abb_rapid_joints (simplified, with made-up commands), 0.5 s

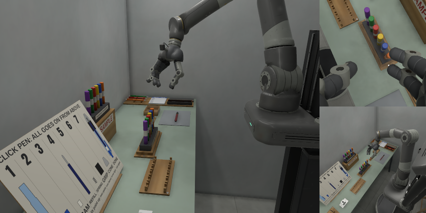R joints 72 17 46 111 -3 72 -27, 509 -136 266, 18 42 -89, 88 -47 -4, 50, tips 0 -38 176, 30 35 178, 0 35 178, -30 124 157. Torso joints 777. Base. Camera 365 950 522, 15 -94 -32, -99 -15 -1
MoveAbsJ [71.8,16.5,45.8,110.5,-2.6,71.6,-27.2], v10, fine, tool0;
g_MoveTo 50.3;
Set_thumb [0.0,-38.4,176.0];
Set_index [30.3,35.3,178.0];
Set_middle [0.0,35.2,178.0];
Set_ring [-30.3,124.3,157.0];
Set_torso [776.8];
Set_base [0.0,0.0,0.0];

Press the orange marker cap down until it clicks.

Stop;
